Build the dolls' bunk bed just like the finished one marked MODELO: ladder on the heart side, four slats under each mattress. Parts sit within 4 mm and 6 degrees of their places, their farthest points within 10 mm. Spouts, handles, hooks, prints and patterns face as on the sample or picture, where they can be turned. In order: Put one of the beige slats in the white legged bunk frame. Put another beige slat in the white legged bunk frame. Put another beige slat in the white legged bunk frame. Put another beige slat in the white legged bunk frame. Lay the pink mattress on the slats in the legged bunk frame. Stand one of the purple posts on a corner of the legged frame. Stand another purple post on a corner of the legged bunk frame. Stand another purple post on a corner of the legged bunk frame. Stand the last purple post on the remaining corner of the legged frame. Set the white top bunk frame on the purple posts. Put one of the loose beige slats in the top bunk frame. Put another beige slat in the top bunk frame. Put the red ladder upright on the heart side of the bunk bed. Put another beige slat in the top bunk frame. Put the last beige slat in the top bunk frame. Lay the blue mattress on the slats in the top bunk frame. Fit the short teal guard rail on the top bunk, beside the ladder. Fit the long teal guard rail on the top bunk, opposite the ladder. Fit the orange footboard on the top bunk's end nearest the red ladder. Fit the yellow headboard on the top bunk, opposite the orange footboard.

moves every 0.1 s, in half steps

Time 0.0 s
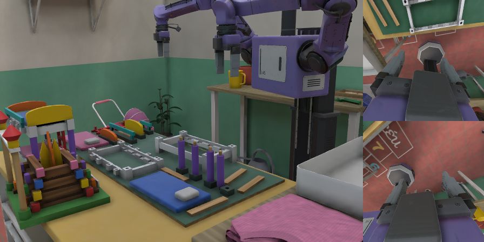C515 R478534722500600500465500594094e552469683 L540540545500600500465500594094e620482520

hold
B500500505
B500500517
B500500533
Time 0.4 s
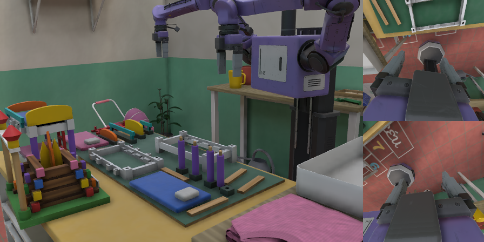C515 R475534718500600500462500593094e551469682 L542540543500600500462500593094e622482520

R499498496 L503500495 B500500549
R501498494 B500500560
R501498494 B500500568
B500500571
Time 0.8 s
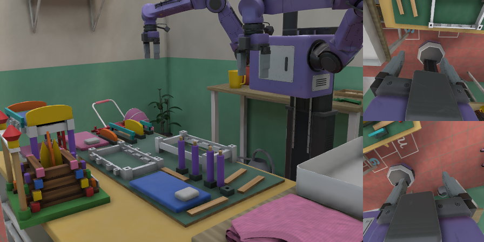C515 R464534688500600500446500584094e545469668 L561540528500600500446500584094e642482520

R500500498 B500500571
R500500500 B500500565
B500500556
B500500543
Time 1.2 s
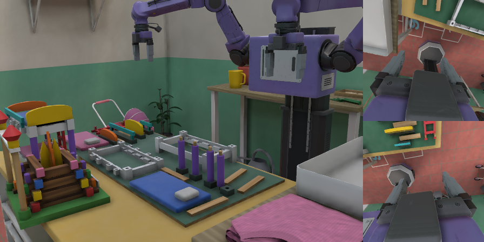C515 R457534656500600500432500573094e540469651 L583540517500600500432500573094e664482525

R499500504 B500500528
B501500512
R499500506 L496500503 B508500498
B521500489
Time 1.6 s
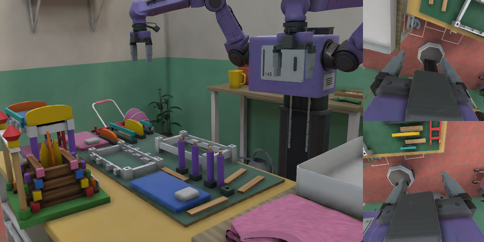C515 R456533651500600500430500571094e539469646 L585539515500600500430500571094e669482526

B536499483
B548499479
R491506494 L491506494 B556499476
R496504499 B560499475
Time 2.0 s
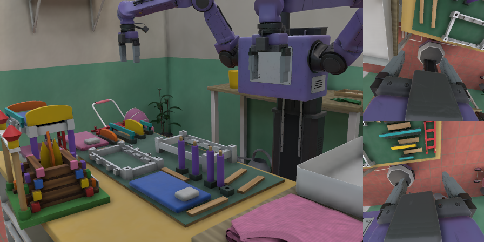C515 R441534647500600500434500575094e526469638 L561540503500600500434500575094e649482511

L498498502 B560499473
B555499475
B545499479
B533499486
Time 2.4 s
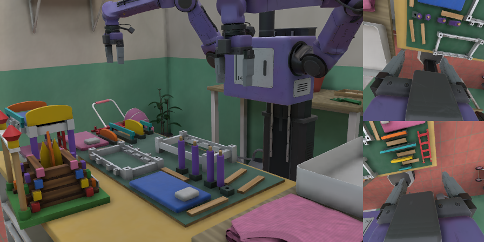C515 R426534645501600500440500580094e510469630 L535540493500600500440500580094e622482494

R505496503 B518500493
L509496504
hold
R507496503
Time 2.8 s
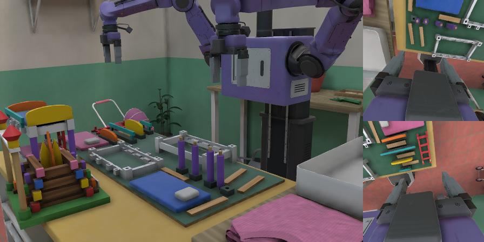C515 R425533645500600500440500580094e506469628 L534540492500600500440500580094e617482491

hold
hold
hold
hold
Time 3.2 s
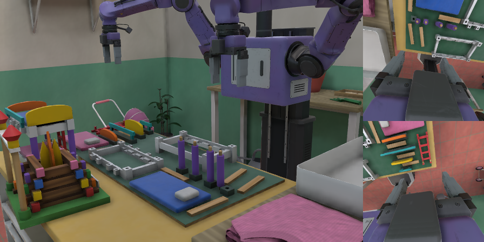C515 R424534644500600500440500580094e506469628 L533540492500600500440500580094e617482491

hold
R503510485500516500500 L489488506502512498500
R503528465500534500460 L474480512503526493460
R506562440500560500460 L449484521506548489460
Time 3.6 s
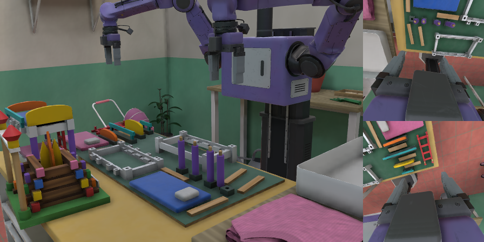C515 R425536641500600500450500587073e506469626 L531538493502600501448500585077e615481491

R508592423500576500460 L432500528507566484460
R510620412500588500460e493542418 L417520534508582478465e374518514
R510632410500592500460e491552416 L407536536505590476500e361532519
R510638410500592500479e487558419 L403556536503594475500e354546526
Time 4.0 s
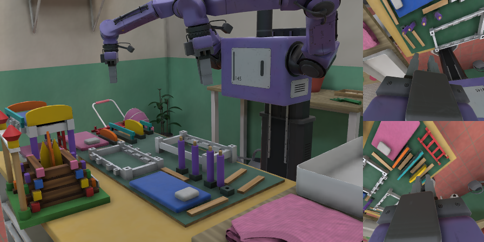C515 R427557626500600501500499600000e506475613 L517541499516599501494500600026e595483494

R510640412498590500500e485562428 L403572536499596476500e358558536
R513640414498588500500e483562440 L407590534495592476500e367570540
R512642418498586500500e479560455 L412604530492588479500e382582543
R512642420498582500500e473558469 L419618525490578484500e400588541
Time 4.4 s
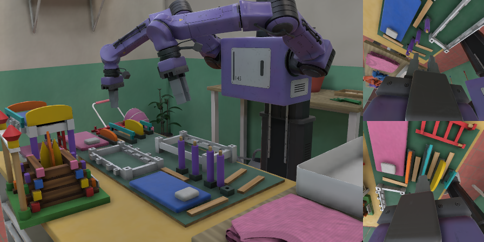C515 R428582611500600500551500586000e503486602 L501557504527595486547499588026e571495501

R511640424498576500500e470562474 L429628521489568486500e416590538
R508622439500562500500 L440636517490556490500e431592533
R505600456500544500500 L449640513491546494500e445592530
R503562475500526502500 L463644508491534498500e456588525
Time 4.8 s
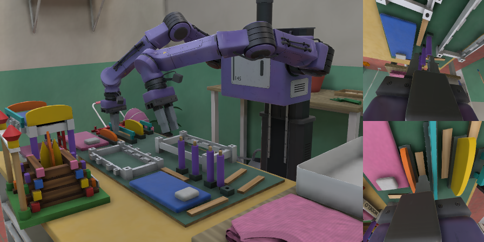C515 R430603601501600500578499563000e498497597 L490580508527592473573499568026e558511507

L473642506494526499500e468588521
L484624503494516501500e477578515
R502498500498500500500 L492600502496508501500e485560515
L498562498e493536507
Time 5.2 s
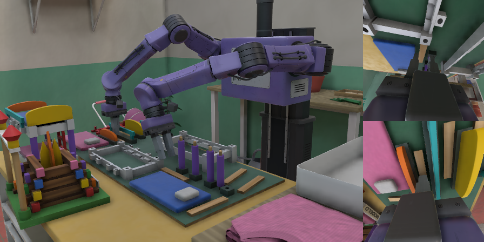C515 R430604600500600500580500560000e498500596 L487601508525591468579499561026e553525511

hold
L500508498
hold
R500500500
hold
Re494494509
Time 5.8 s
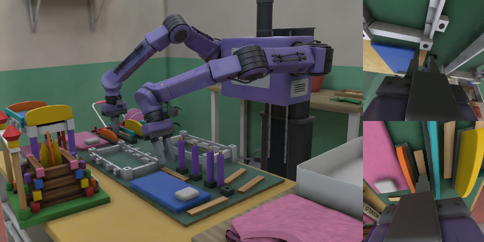C515 R430604600500600500580500560000e497499596 L487603508525591468579500561026e552527512

hold
Re493490514
hold
hold
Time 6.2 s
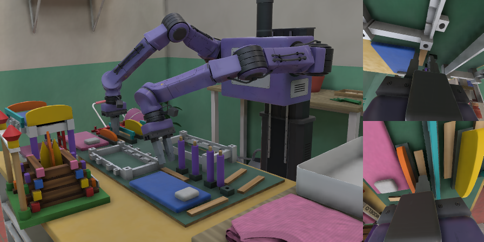C515 R430604600500600500580500560000e496498598 L487603508525591467579500561026e552527512

hold
hold
L500514500
L500528500
L500536500
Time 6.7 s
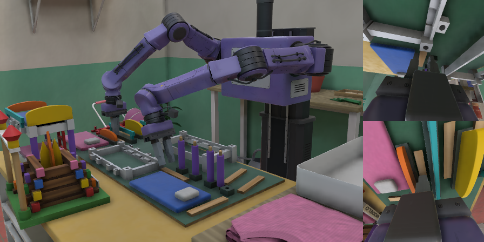C515 R430604600500600500580500560000e496498598 L487605508525591467579500561026e552528512

L500534500
L500522500
L500512500
hold
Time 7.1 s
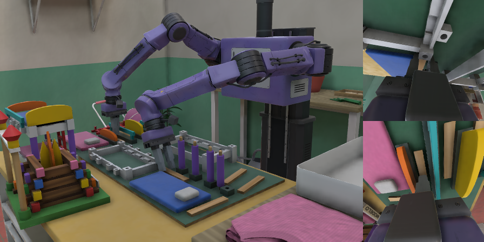C515 R430604600500600500580500561000e496498598 L487609508525591467579500561026e551531513

hold
hold
L500500500500500500474
hold
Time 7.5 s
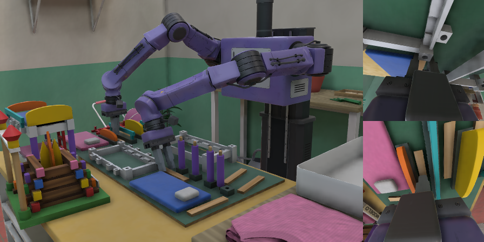C515 R430604600500600500580500561000e496498598 L487610508525591467579500561020e551531513

hold
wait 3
R500516500 L502476500
R500532500502498500500 L502450500
R502536500 L502414500500502500500
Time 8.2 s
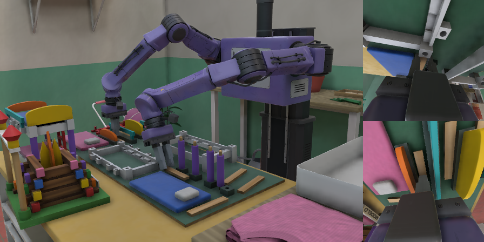C515 R430607600500600500579500561000e496499598 L487606508524591467579501561020e552528512

R502526500 L502388502e513436485
R507514494 L503366504500504500500e518426486
R510508488 L507356505500506500500e520424488
R515508483 L513362512500516498500e526422488
